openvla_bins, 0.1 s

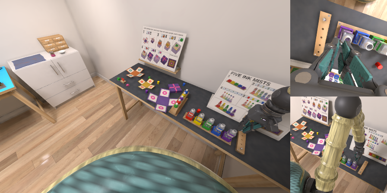R 528 164 517, 1 69 73, -78 -45 43, 10. Camera 623, 0 -69 -73

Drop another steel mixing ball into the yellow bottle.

115 117 131 128 128 128 0
